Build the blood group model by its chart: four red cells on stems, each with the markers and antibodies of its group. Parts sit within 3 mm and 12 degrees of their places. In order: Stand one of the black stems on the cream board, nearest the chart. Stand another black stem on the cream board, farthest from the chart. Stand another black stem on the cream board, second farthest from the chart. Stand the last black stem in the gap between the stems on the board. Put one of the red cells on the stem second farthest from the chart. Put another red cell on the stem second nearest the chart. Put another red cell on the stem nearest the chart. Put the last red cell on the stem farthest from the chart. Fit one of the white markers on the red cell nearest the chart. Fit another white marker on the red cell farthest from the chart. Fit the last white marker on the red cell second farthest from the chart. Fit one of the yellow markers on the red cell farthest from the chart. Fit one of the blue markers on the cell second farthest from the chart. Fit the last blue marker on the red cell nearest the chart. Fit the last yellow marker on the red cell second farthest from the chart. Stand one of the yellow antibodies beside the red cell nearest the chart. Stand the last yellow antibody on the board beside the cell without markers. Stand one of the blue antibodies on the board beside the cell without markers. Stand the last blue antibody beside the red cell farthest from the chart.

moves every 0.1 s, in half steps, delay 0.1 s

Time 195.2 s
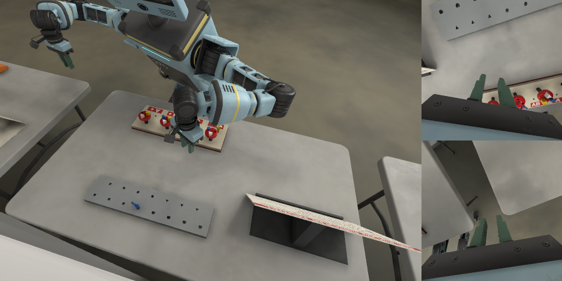C553 R336656478500600500410500544022e333618554 L488656361500600500427500568027e562612382

L458502463500452500500
L456504460497446501500
L455504459497444501500e456482479
L455504459500444500500
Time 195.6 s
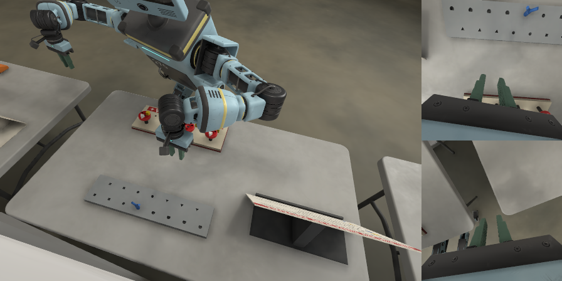C553 R336656478500600500410500544022e333618554 L479657353500600500407500537027e553610376

L455506459500444500500
L456508460497444501500
L456512460497444501500
L456512460497444501500
